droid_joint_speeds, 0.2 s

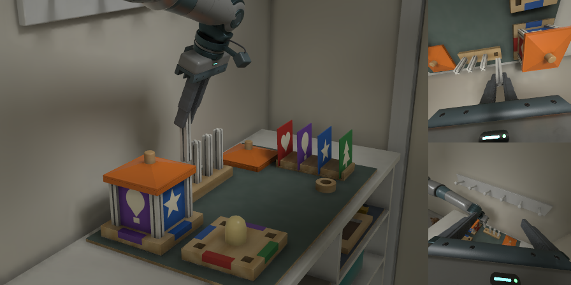R joints 68 25 -33 140 -122 100 44, 550 -37 623, 65 58 -50, 66 -75 0, 128. L joints 78 38 -101 99 54 -73 93, 687 239 206, 36 14 -92, -37 93 -1, 17. Torso joints 875. Camera -307 895 577, 76 -56 -34, -60 -80 -1

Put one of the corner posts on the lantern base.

[-0.01, 0.00, 0.00, 0.00, -0.01, 0.00, 0.00, 0.00, 0.18, 0.33, 0.04, 0.74, 0.05, -0.35, 0.26, 0.99, 0.003]
